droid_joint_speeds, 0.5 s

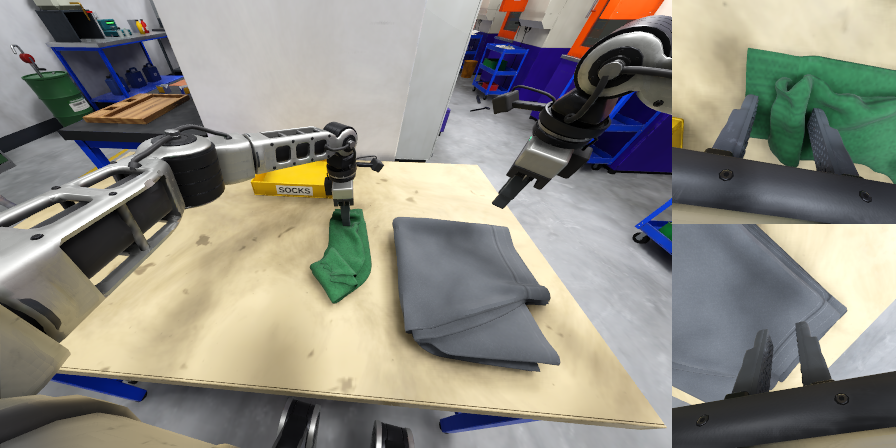R joints 105 47 -95 97 -87 87 -10, 496 -217 181, 18 2 -98, 85 -50 15, 23. L joints 82 13 -93 53 -88 78 -41, 569 79 16, -1 -11 -99, -99 -17 3, 48. Torso joints 353. Base. Head 11 45. Camera 119 16 429, 70 14 -70, 20 -98 0

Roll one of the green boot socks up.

[0.00, 0.00, 0.00, 0.00, 0.00, 0.00, 0.00, 0.79, 0.00, 0.04, -0.01, 0.09, -0.02, -0.02, 0.06, 0.71, 0.000, 0.000, 0.000, 0.000, 0.00, 0.00]
